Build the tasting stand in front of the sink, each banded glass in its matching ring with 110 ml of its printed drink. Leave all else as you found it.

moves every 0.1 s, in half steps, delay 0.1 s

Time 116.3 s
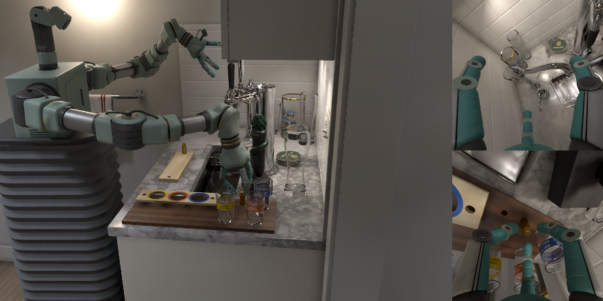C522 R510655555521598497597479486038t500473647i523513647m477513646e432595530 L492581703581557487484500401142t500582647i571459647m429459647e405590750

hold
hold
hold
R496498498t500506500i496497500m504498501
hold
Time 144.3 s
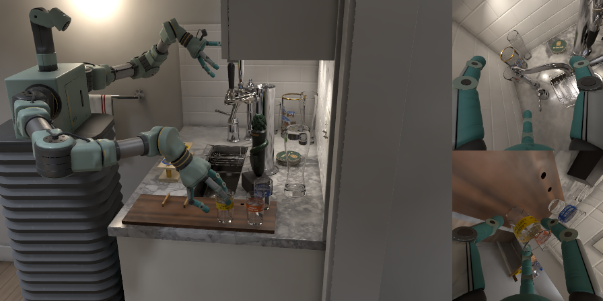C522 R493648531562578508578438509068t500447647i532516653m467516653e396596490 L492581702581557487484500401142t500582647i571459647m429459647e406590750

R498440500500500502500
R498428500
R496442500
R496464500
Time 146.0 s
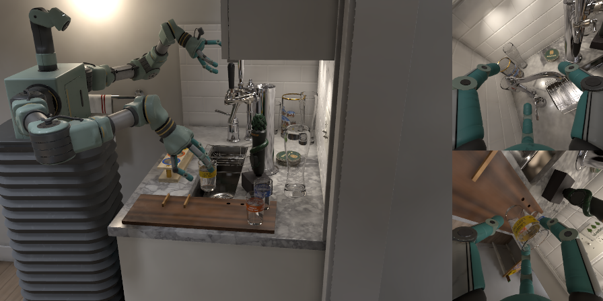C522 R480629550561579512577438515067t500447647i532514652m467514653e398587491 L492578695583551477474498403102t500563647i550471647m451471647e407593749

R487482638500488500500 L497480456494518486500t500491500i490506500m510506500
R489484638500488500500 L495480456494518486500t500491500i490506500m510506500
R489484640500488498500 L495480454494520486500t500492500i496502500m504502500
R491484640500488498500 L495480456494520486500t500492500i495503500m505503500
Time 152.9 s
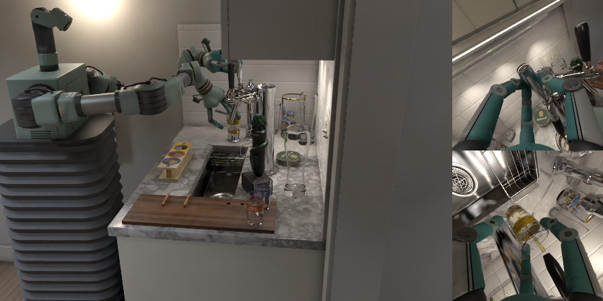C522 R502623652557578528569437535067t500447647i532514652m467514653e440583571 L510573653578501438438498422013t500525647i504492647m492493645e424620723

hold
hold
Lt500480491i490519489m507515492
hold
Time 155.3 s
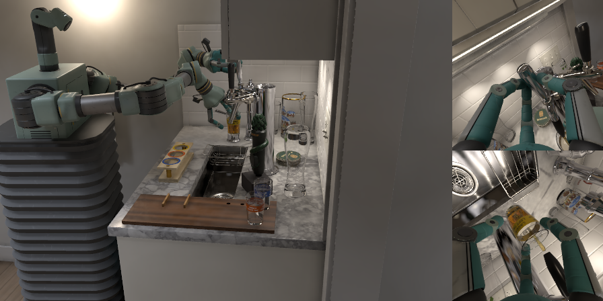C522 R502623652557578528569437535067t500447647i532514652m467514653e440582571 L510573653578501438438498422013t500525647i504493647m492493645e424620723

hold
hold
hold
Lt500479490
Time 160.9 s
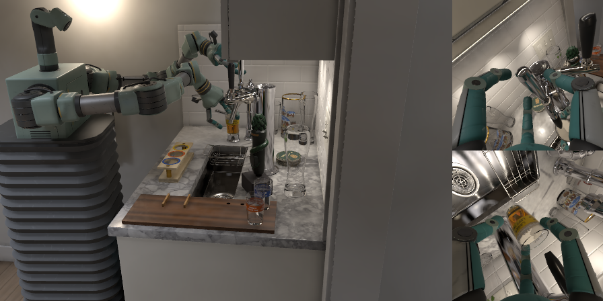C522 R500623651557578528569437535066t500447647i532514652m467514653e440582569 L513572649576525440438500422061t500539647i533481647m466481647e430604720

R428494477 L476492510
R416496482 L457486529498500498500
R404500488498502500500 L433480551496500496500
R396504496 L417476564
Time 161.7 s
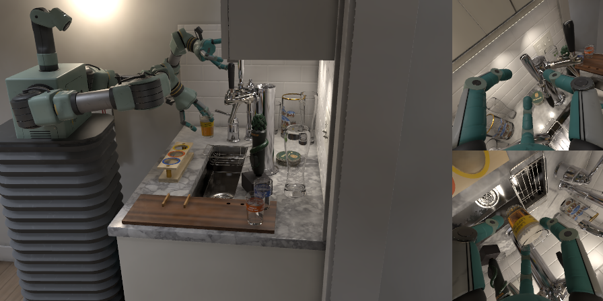C522 R474624648557578526570437535066t500447647i532514652m467514653e439576562 L498568661577522439438500421060t500538647i533481647m467481646e420604735

R398510504498502502500
R406510504
R418514504498502500500
R430520505
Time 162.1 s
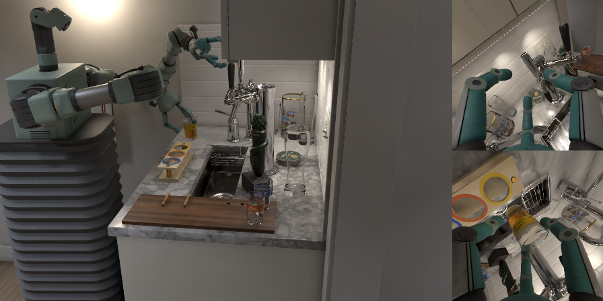C522 R458626649557578525570438534066t500447647i532514652m467514653e438570566 L495567664577521439438499422060t500538647i533481647m467481646e418604737

R452528503
R472530501
R488522498
hold
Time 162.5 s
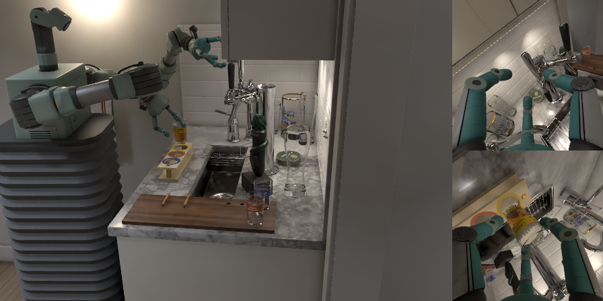C522 R449630650557578524571438534066t500447647i532514652m467514653e438569571 L495567664577521439438499422060t500538647i533481647m467481646e418604738

hold
hold
hold
hold
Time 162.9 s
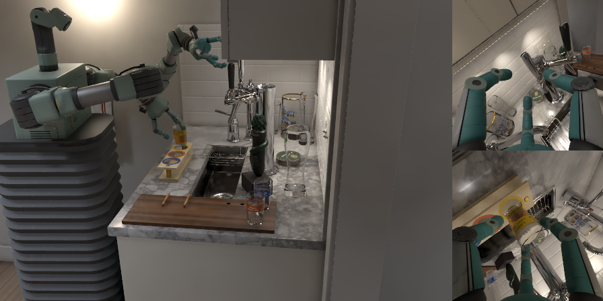C522 R449632650557578524571438534066t500447647i532514652m467514653e438570571 L495567664577521439438499422060t500538647i533481647m467481646e418604737

hold
hold
L498496494
hold
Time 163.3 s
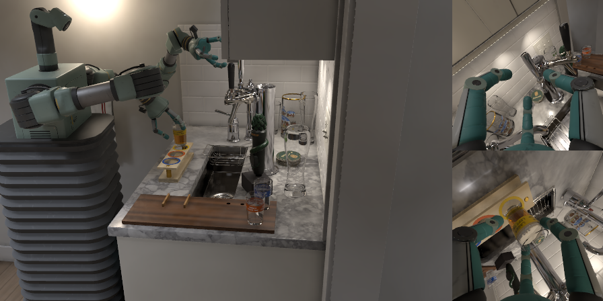C522 R449632650557578524571438534066t500447647i532514652m467514653e438570571 L495567664577521439438499422060t500538647i533481647m467481646e418604737

hold
R498496498
hold
hold
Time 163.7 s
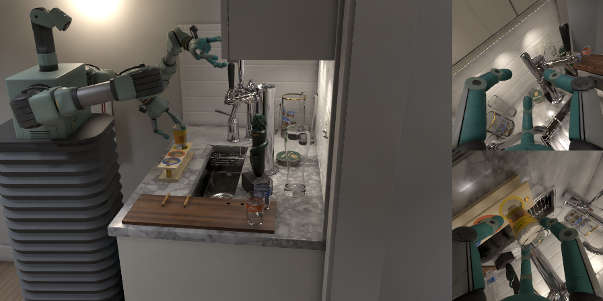C522 R449632650557578524571438534066t500447647i532514652m467514653e438570571 L495567663577521439438499422060t500538647i533481647m467481646e418604737

hold
hold
R496506498
R496516498
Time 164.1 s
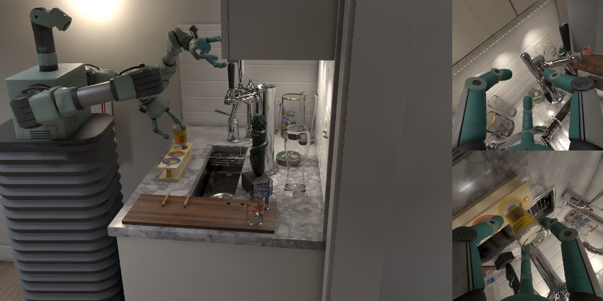C522 R449632650557578524571438534066t500447647i532514652m467514653e438570571 L495567663577521439438499422060t500538647i533481647m467481646e418604737

R496528500 L496498498
R498534500
R498540498e508550500
R498544498e508550498
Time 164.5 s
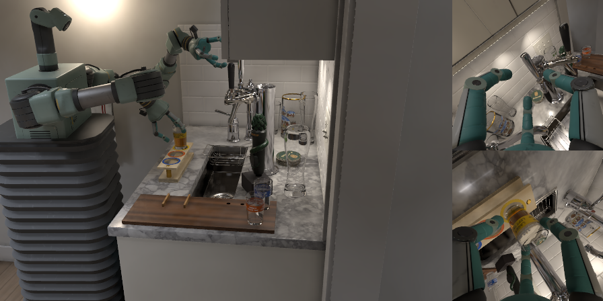C522 R449635650557578525571438534066t500447647i532514652m467514653e439573572 L495567663577521439438499422060t500538647i533481647m467481646e418604737

R496542498e506552502
R496538498e504542502
R496530498e504534498
R498522498e502526500
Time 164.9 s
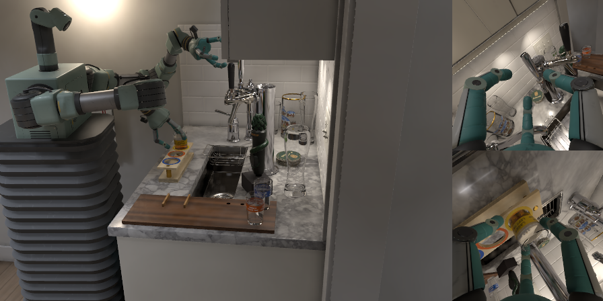C522 R449643650557578524571438534066t500447647i532514652m467514653e440581572 L495567664577521439438499422060t500538647i533481647m467481646e418604737

R496512498
hold
R496500496
hold
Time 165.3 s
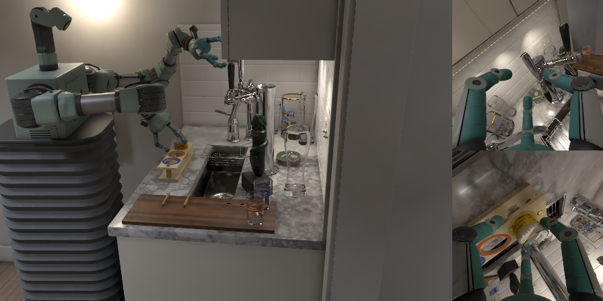C522 R449647650557578525571438534066t500447647i532514652m467514653e440583573 L495567664577521439438499422060t500538647i533481647m467481646e418604737

hold
hold
R498498498
hold
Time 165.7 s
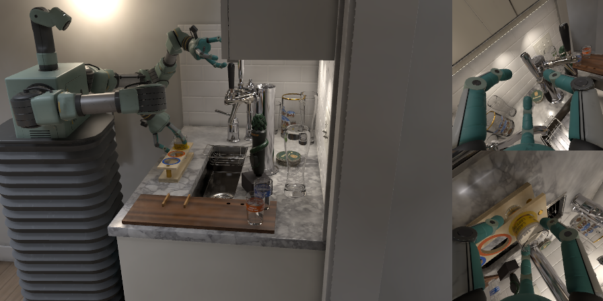C522 R449647650557578525571438534067t500447647i532514652m467514653e440584573 L495567664577521439438499422060t500538647i533481647m467481646e418604737

Ri492499499m508499499 L496496496
Ri499500500m501500500 L494496492
Rt500498500i501501500m499501500 L492496488500502500500
Rt500497500i502501499m498501499 L492496486
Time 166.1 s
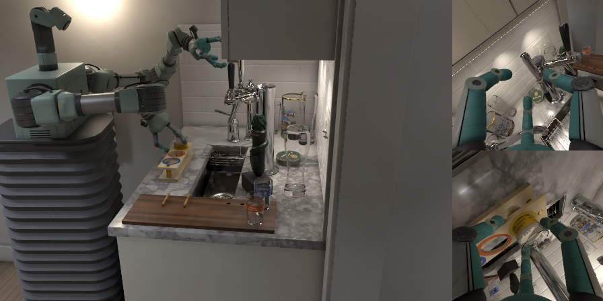C522 R449647650557578525571438534067t500447647i532514653m466514653e440584573 L495567663577521439438499422060t500538647i533481647m467481646e418604737

Rt500496500i503502499m497502499 L492496484500504500500
Rt500493500i505504497m496504497 L490496484
R492484496t500486500i512510495m490509495 L490496482
R484458492t500487500i515512496m486512495 L490496482500502498500
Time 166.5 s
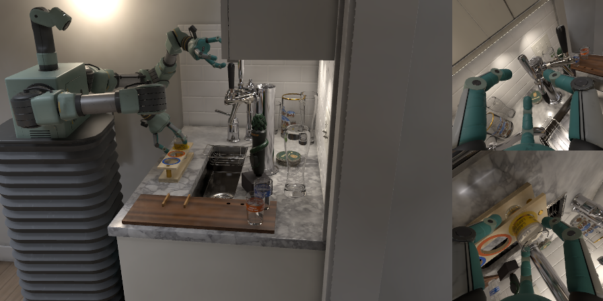C522 R449647650557578525571438534075t500442647i535516651m463516652e440584573 L494567662576521438437499423060t500538647i533481647m467481646e418604737

R476424488t500494500i510508497m490509497 L490496482500504498500
R476394484t500502500i504504499m496504499 L488496480
R483386468500502500500t500505500i499501499m501501499 L488496480500504500500
R499402436500504500500t500506500 L488496480502504500500
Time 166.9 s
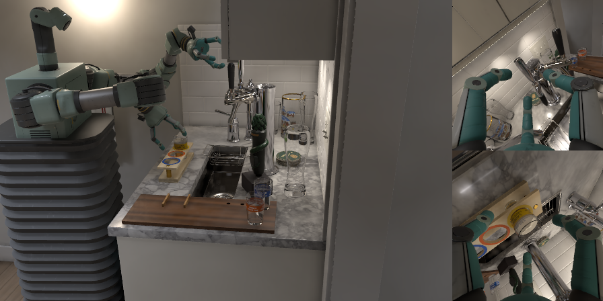C522 R447638649557578525570438534103t500432647i548527647m452527647e439575572 L493567659575520437435500424060t500538647i533481647m467481646e419604736

R514432404500506502500t500507500 L488496480502504500500
R525462377502508502500t500507500m501500500e483492368 L488498478502504500500
R531484365502510500500t500507500i500499500e483520354 L488498476500504500500
R531496361500510500500t500506500 L488498476500504500500
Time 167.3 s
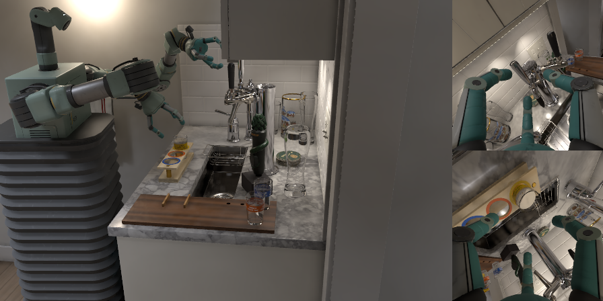C522 R448625637557579523572438532095t500440647i546527647m454527647e436564558 L491567656573521435434500425060t500538647i533481647m467481646e420603735

R533498361500510500500t500505500 L488496476500504500500
R533498361500508500500 L486496478500504500500
R535500361500508500500 L486496478500504500500
R541500361500510500500 L486496476500506500500
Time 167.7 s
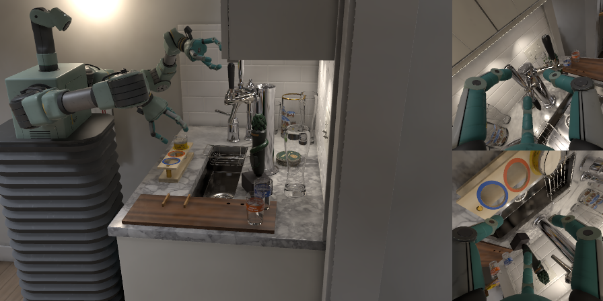C522 R454625615558579521573438528091t500447647i546526647m454527647e431568535 L490567653572521434432500426060t500538647i533481647m467481646e420604734

R545502365500510500500 L486496476
R551502367500510500500 L486496476500504500500
R557504371500510500500 L488496478500504500500
R561504373500510500500 L488496480500504500500
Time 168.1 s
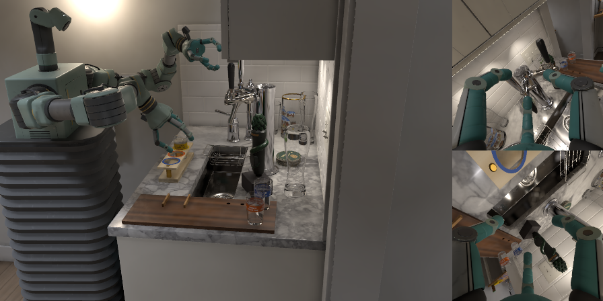C522 R461625593559579518575438524090t500447647i546526647m454527647e420575513 L488567649570521432430500428060t500538647i533481647m467481646e421603733

R567506377500510500500 L488496482500504500500
R574506378500510500500 L488498482500504500500
R580508382500510500500 L488498482500504498500
R584508386500510500500 L490498484500504498500
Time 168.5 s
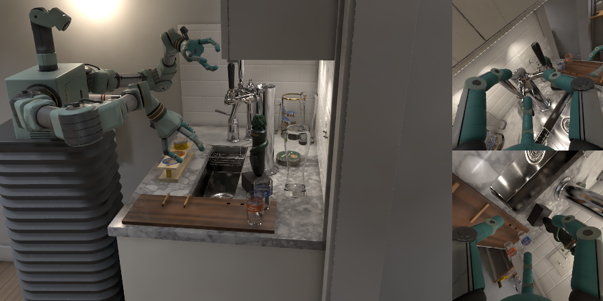C522 R472627573559579515576439520090t500447647i546526647m454527647e409581500 L486567646569521430429500430060t500538647i533481647m467481646e422603732

R588508390500510498500 L490498484500504500500e510508486
R590508394500508498500 L490498486500504500500
R592510396500508498500 L490496486
R594510398500508500500 L490496488500502500500
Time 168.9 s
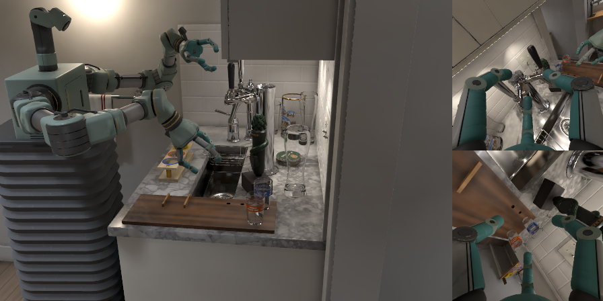C522 R486628555560579512577439516090t500447647i546526647m454527647e404585495 L485567643567521429427500431060t500538647i533481647m467481646e424604730

R594510400500510500500 L490496488500502500500
R594510402500510500500 L490498488
R588510408500508498500 L490498488500504500500
R578508418500508498500 L492496490
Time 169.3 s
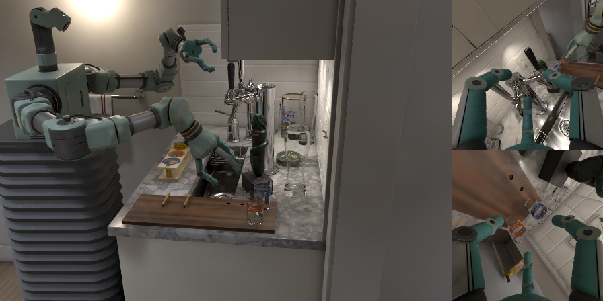C522 R501631539560579510578439512090t500447647i546526647m454527647e406588496 L483567641566521428427500432060t500538647i533481647m467481646e424603729

R559504437 L492496492
R533502461
hold
hold
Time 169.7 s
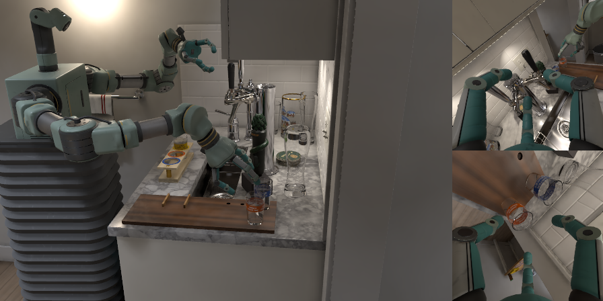C522 R513632527561579508579439509090t500447647i546526647m454527647e410589499 L483567639565521427426500433060t500538647i533481647m467481646e425603729

hold
hold
R498496502
hold
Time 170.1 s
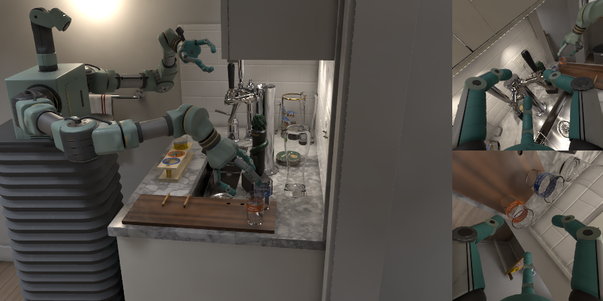C522 R513632527561579508578438509090t500447647i546526647m454527647e410590500 L482567639565521427426500433060t500538647i533481647m467481646e425603729

L498498502
L498498504
hold
hold
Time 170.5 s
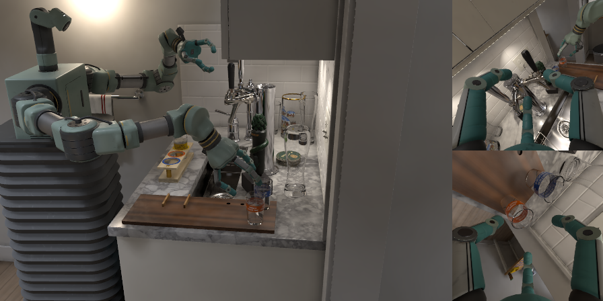C522 R513632527561579508578438509090t500447647i546526647m454527647e410590500 L483567639565521427425500433060t500538647i533481647m467481646e425603729

hold
hold
R500520502
R502544504498502500500
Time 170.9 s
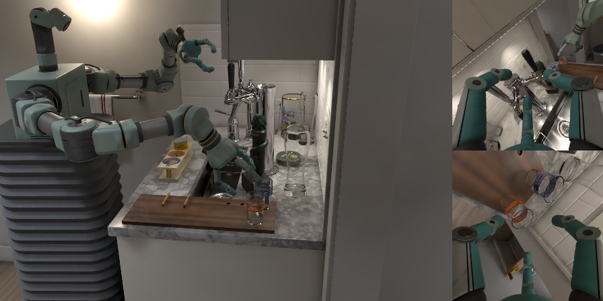C522 R513632527561579508578438509090t500447647i546526647m454527647e410590500 L483567640565521427426500433060t500538647i533481647m467481646e425603729

R504568504
R506576506
R504568504
R502556504
